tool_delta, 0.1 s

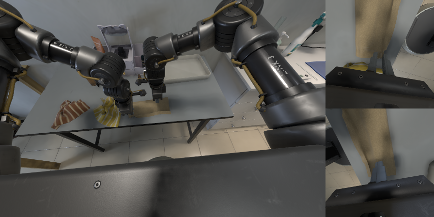R -31 501 369, 0 100 0, -12 0 99, 0. L -168 503 301, -1 99 13, 12 13 -98, 15. Base. Head -5 58. Camera 559, 0 85 53, 100 0 0

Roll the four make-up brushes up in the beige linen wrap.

R501501503499500496500 L514486503495499497485 E500500
